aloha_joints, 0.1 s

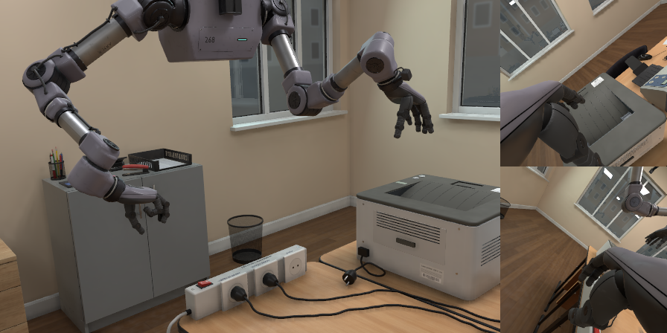R joints -38 52 102 106 -63 -109, 160 -347 217, 2 27 -96, 2 96 27, 47, tips 15 16 125, 23 78 126, 5 78 125, -11 40 66, -27 38 60. L joints 29 -8 95 134 108 -116, 571 227 421, 7 -1 -100, -15 -99 0, 96, tips 15 12 123, 26 -105 124, 5 -106 125, -16 -106 122, -40 -102 103. Torso joints 709. Base. Camera 1225 -871 610, -76 62 -21, 64 77 -5
[0.505, -0.133, 1.662, 2.338, 1.893, -2.016, 1.00, 0.015, 0.012, 0.123, 0.026, -0.105, 0.124, 0.005, -0.106, 0.125, -0.016, -0.106, 0.122, -0.040, -0.102, 0.103, -0.664, 0.906, 1.786, 1.858, -1.092, -1.908, 0.49, 0.015, 0.016, 0.125, 0.023, 0.078, 0.126, 0.005, 0.078, 0.125, -0.011, 0.040, 0.066, -0.027, 0.038, 0.060, 0.709, 0.000, 0.000, 0.000]

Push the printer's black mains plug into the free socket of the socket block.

[0.506, -0.133, 1.662, 2.338, 1.893, -2.016, 1.00, 0.015, 0.012, 0.123, 0.026, -0.105, 0.124, 0.005, -0.106, 0.125, -0.016, -0.106, 0.122, -0.040, -0.102, 0.103, -0.664, 0.906, 1.786, 1.859, -1.091, -1.909, 0.49, 0.015, 0.016, 0.125, 0.023, 0.078, 0.126, 0.005, 0.078, 0.125, -0.011, 0.040, 0.067, -0.027, 0.038, 0.060, 0.709, 0.000, -0.001, 0.010]
